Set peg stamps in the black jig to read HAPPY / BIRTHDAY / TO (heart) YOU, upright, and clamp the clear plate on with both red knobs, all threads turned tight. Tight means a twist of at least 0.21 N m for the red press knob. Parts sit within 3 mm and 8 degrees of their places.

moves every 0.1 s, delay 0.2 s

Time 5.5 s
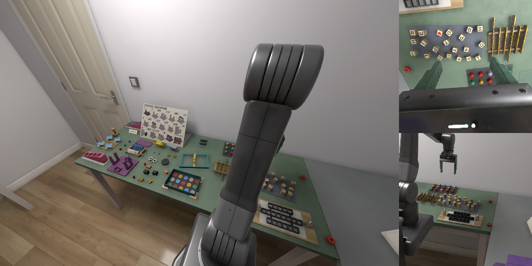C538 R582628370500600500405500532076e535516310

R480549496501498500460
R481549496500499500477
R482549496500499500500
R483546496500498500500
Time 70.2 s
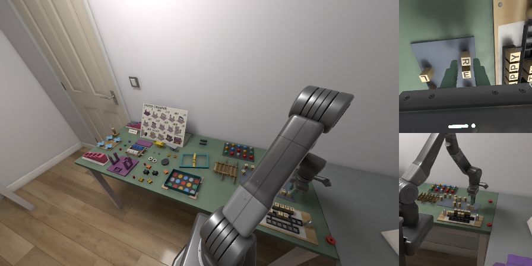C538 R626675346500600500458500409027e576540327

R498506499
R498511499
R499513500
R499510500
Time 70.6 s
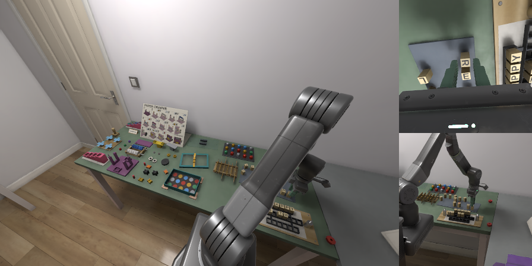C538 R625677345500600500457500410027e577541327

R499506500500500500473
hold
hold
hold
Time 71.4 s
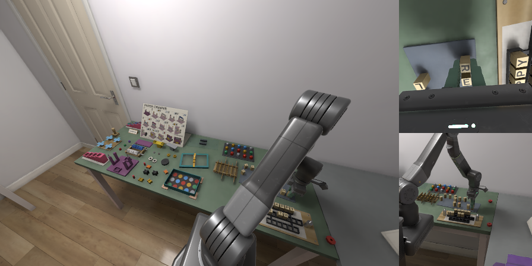C538 R625680345500600500457500410017e579543329

R493458495500503500500
R487467491500515500500
R483482487500528500500
R483493487500537500500
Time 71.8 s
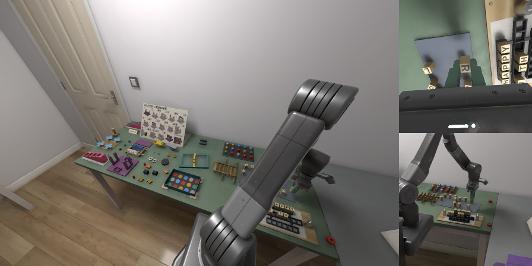C538 R624665344500600500453500412017e572535323

R485498489500543500500
R486500490500545501500
R486500490500545501500
R486499490499545500500
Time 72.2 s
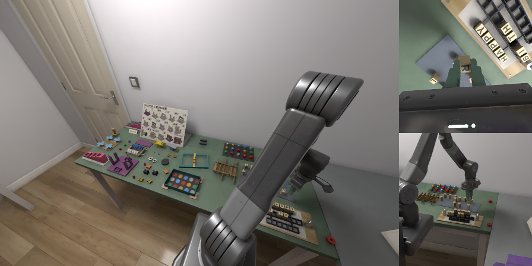C538 R617663339500600500412500453017e566529319

R486499490499546500500
R486499490500546500500
R486500490500545500500
R486499490500545500500
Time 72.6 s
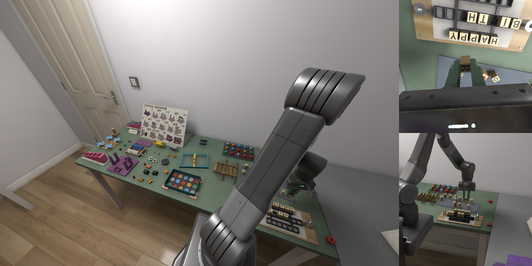C538 R611663335500600500402500520017e564527317

R486499490500545500500
R486499490500546500500
R486500490500546500500
R486500490500545500500
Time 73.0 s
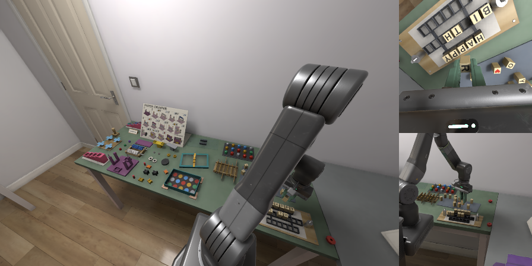C538 R606663330500600500437500578017e561525314

R486500490500545500500
R485501489500544500500
R484503488500540500500
R485511489500526500500
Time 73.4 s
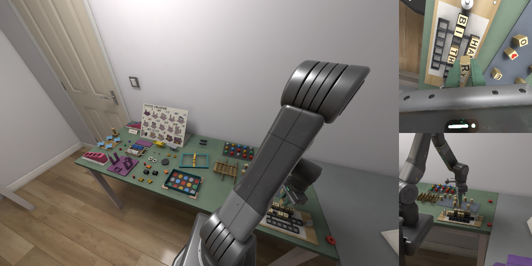C538 R600663326500600500501500600017e558523312

R488518491500511500500
R494515495
R498508498
R499503500
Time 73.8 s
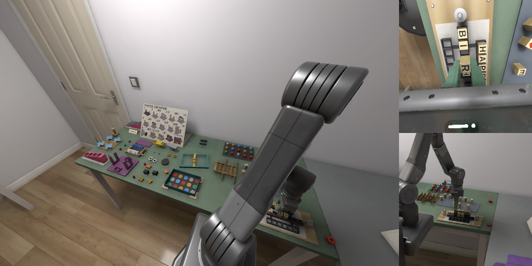C538 R594668322500600500533500594017e559524313

hold
hold
hold
R500508499
R500516499
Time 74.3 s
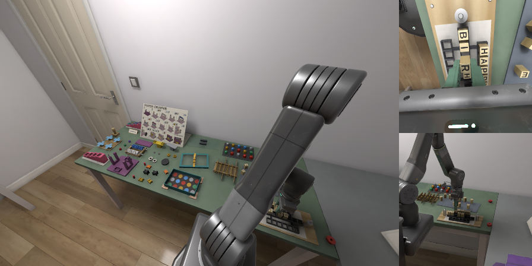C538 R594670322500600500533500595017e561525315

R500519500
R499517500
R499514500
R499511499500500499510
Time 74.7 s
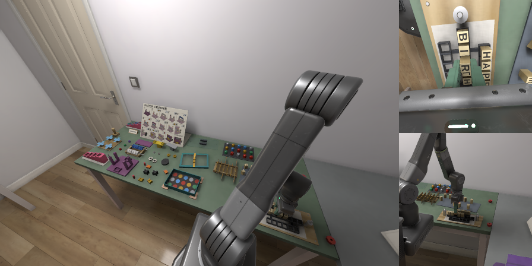C538 R594677321500600500533500595017e566529319

R499508500
R499502500500500500500
hold
hold
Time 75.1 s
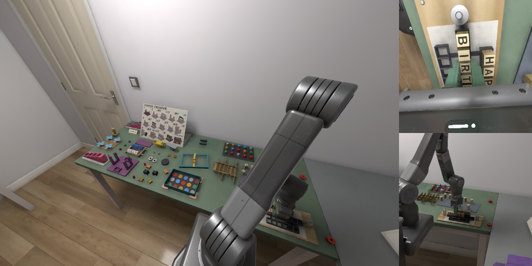C538 R594681321500600500533500595017e570533322

hold
R499498500
R499490500
R499480501
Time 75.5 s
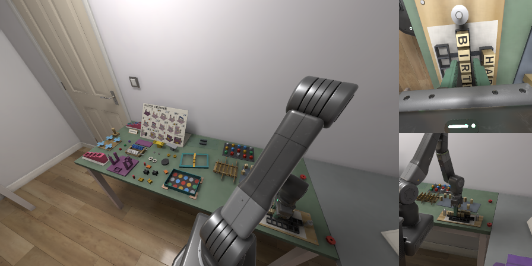C538 R594681321500600500533500595027e570533322

R496471507500502500500
R492469517500505500500
R487480531500510500500
R483493544500515500500
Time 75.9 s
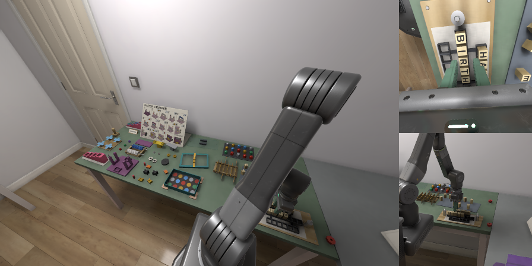C538 R593671324500600500535500594027e563527318

R481499550500517500500
R480499551501518500500
R480500550501518500500
R480500550500518500500
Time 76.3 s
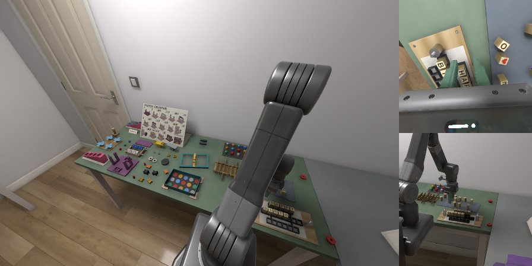C538 R586668343500600500555500584027e552525323

R480500550500518500500
R480500550501518500500
R481502548501518500500
R483504544501517501500
